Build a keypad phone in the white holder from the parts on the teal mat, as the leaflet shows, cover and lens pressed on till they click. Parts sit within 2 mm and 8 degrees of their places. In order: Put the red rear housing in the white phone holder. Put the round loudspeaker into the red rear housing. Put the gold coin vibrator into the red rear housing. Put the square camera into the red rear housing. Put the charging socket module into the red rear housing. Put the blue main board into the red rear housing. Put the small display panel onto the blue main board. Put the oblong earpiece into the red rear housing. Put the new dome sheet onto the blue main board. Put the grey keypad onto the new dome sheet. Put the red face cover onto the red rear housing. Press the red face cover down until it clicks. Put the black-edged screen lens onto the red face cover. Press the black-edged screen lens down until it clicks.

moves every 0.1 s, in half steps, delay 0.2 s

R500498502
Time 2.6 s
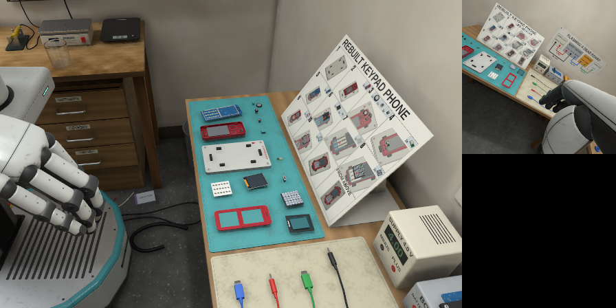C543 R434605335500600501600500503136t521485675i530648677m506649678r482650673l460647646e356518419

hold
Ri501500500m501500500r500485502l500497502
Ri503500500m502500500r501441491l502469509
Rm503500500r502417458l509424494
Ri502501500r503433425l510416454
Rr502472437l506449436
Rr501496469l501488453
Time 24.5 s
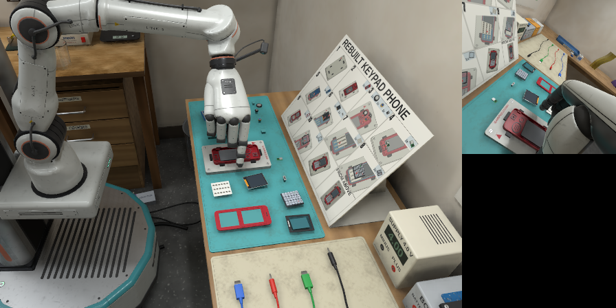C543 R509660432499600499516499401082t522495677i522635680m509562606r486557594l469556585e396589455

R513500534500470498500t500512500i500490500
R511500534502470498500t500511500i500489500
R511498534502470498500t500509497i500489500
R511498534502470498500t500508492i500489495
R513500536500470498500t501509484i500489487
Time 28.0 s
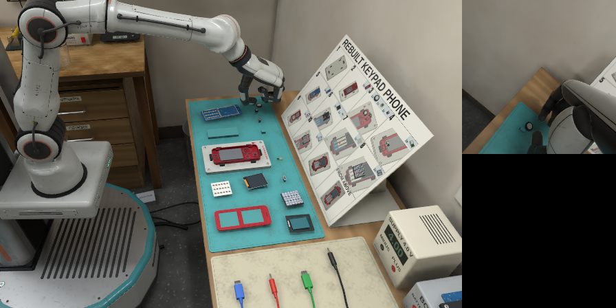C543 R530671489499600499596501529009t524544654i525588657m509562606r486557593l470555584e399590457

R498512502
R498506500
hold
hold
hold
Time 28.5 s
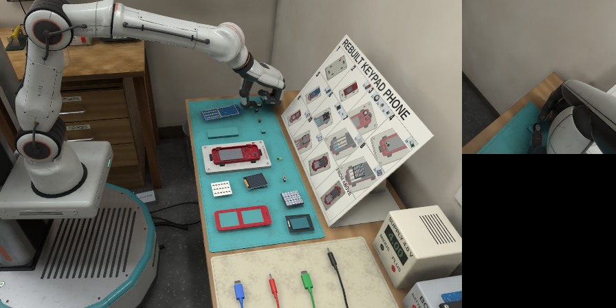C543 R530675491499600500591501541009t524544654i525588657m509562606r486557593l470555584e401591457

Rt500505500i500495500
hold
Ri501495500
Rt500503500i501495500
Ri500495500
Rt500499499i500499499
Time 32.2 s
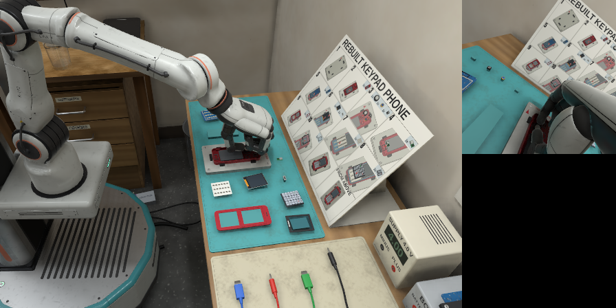C543 R518670434499600500599501516003t525548655i526582657m509562600r486557589l469556580e388587448

hold
hold
R498498502
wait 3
Rt500501500i500499500
Rt500499500i500499500
Ri500501500
Rt500498500i500502500
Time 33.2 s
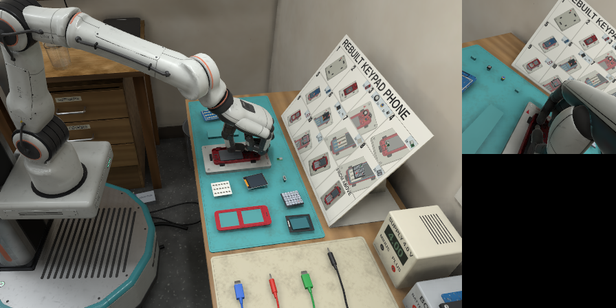C543 R518670434499600499599501516003t525548655i526582657m509562600r486557589l469556580e388587448

Rt500499500i499504500m500500501r500500501l500500501
Rt500501500m500500503r500500503l500500502
R498494500500500498500l500500502
R500488500m500500503r500500502l501500502
R504486501501500490500r500500502
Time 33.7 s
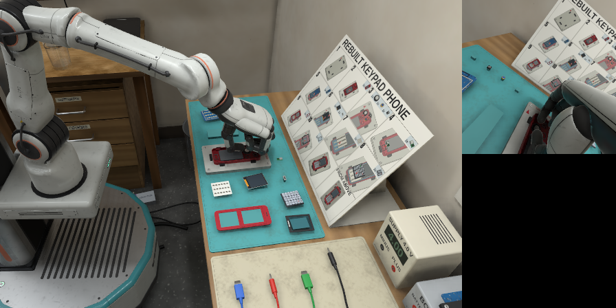C543 R518670434499600499599501516005t524547655i525585657m509562601r486557590l469556581e388587448

R510490503505500477500m500500502l501499502
R512496502507500469500i500499499
R512500502505500466500r500500501
R508504499504500474500
R502510498
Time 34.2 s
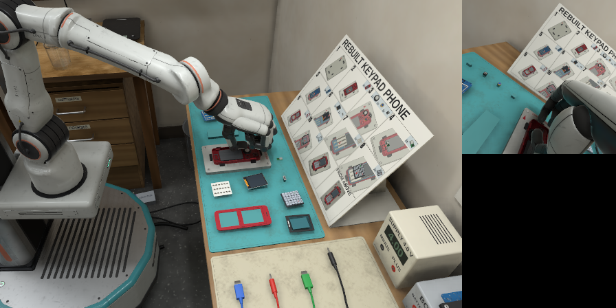C543 R521668435513599502598487516004t525548655i525586657m509561605r486557593l470555584e383586449

R500512498501502496500
R502508500
R500506502t500501500
R497506504
hold
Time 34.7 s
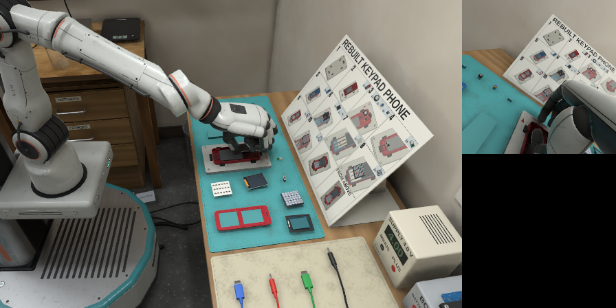C543 R523669435525597503596475515004t524548655i525585657m509561605r486557594l470555584e381586449

R496504499
R496504497t501500500
R501504496t501499500
R502500498
R502492500t500498500
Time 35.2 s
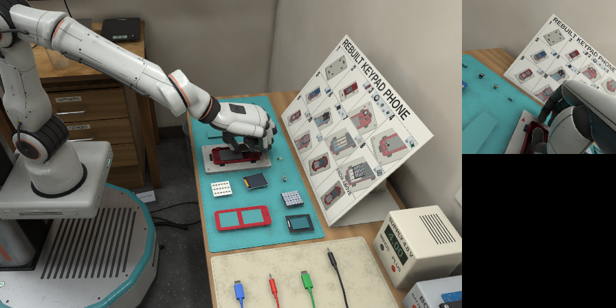C543 R522669435524597503596476516002t524550654i525585657m509561605r486557594l470555584e380586450

R500490502
hold
R498496502
hold
hold
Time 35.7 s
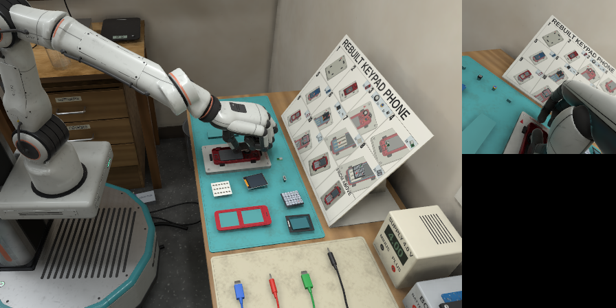C543 R523668435525597503596475515004t525548654i525585657m509561605r486557594l470555584e380586450

R502490512500500502500t500502500i500499500
R507480531499500508500t500504499i501497499m500501498r500500498l500501498
R515484565498500516500t500501500i500499500m499501501r499500500l500501500
R523492592497500522500r500500501l500500501
R527498607495500523500m500500502
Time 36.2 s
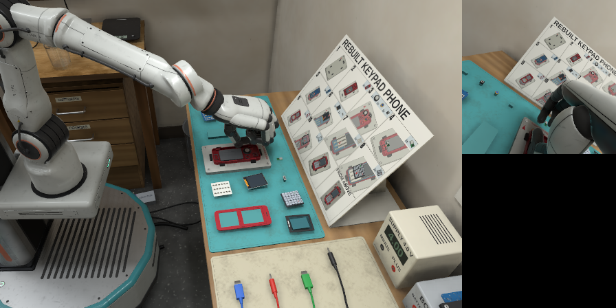C543 R524666440521598503597479516001t525550654i526584656m509562604r486557593l470556583e380586450

R527500607495500523500
R520512584497500518500
R514520557498498512500
R506514527501498506500
R501504508
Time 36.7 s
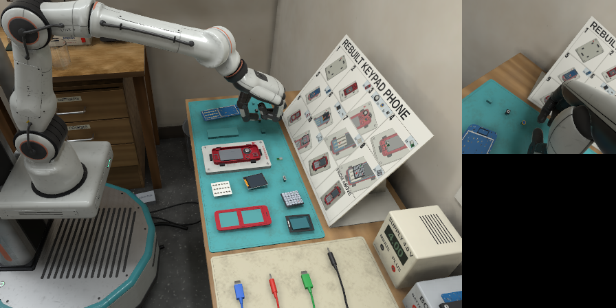C543 R529668465501600499599500516003t525549654i525585657m509562605r486557594l469555585e393588453

hold
hold
hold
R495504509
R493512521502500498500
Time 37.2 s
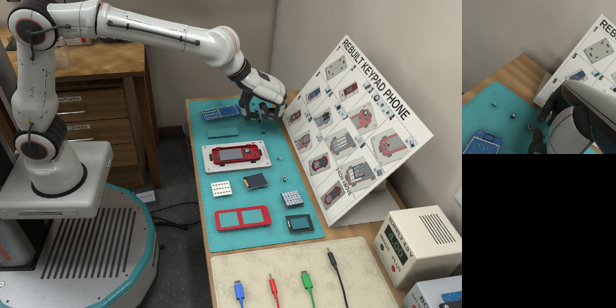C543 R530669467499600499599501516003t525549654i525585657m509562605r486557594l469555585e396589453

R495514518
R497514506
hold
hold
hold
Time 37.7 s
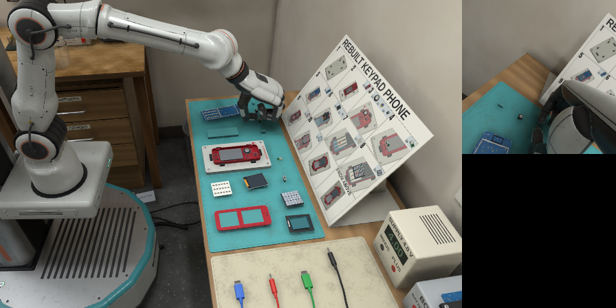C543 R529673470499600500599501516003t525549654i525585657m509562605r486557594l469555585e395589454

hold
Rt499503500i500497500
Rt500505500i501495500
Ri501495500
Rt500503500i500495500
Rt500503500i500495500
Rt500503500i501495500
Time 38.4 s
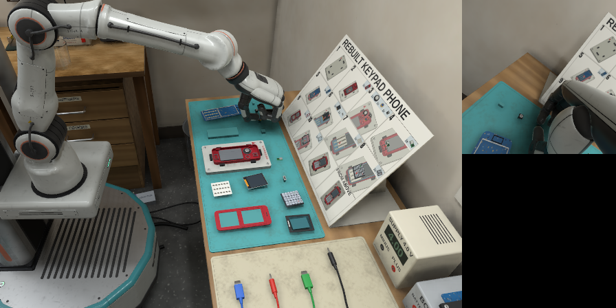C543 R529673470500600500599500516000t524553654i526581657m509562605r486557594l469555585e395589454

Rt500500499i500498499m500500499r500500499l501500499
Rm500500497r500500497l501500498
Ri500499498m500500496r500500496l501501497
Rl500501497
Rt500502499m500500498r500501498
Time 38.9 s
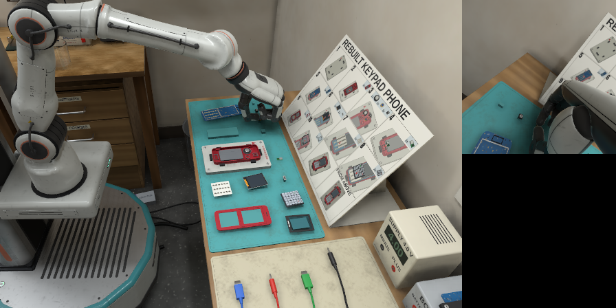C543 R529673470499600500599500516000t524553655i526578657m509562604r486557593l470555584e395589454

hold
hold
R496482489
R491470476
R484468445
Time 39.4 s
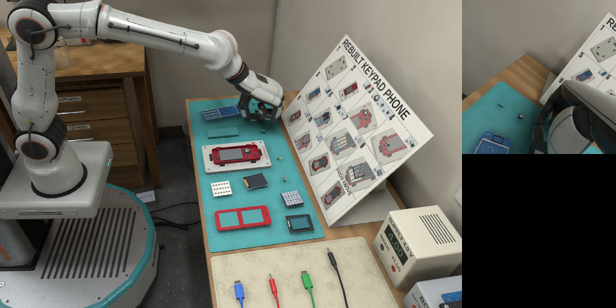C543 R529673470499600500599500516000t524553654i526578657m509562601r486558590l470556581e395589454

R478480416
R473490395
R470498390
R470500388
R471500395
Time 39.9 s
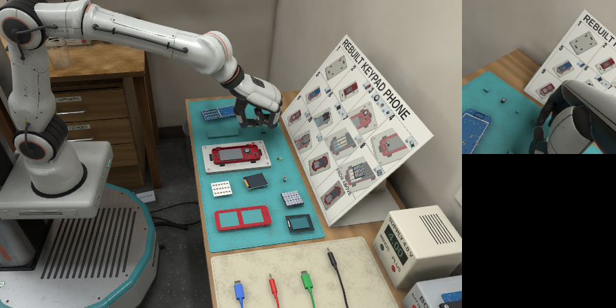C543 R525667453500600501599500517000t524553654i526578657m509562601r486558590l470556581e390588451

R478508418
R484512443
R492508473
hold
hold
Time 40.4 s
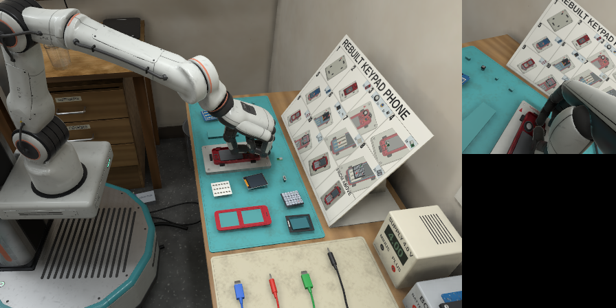C543 R519669429500600501599500517000t524553654i526578657m509562601r486558590l470556581e388587447

hold
R500504502496500501500
R500510502
hold
hold
